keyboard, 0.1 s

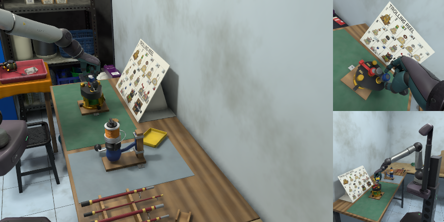R -330 618 1433, 0 100 0, 85 0 52, 14, tips 7 26 125, 24 66 126, 6 45 69, -10 42 62, -21 40 56. Base. Camera 794, 1 48 88, 100 -3 0

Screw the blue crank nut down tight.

> x11 thumb 2 3 0 index -1 -3 0
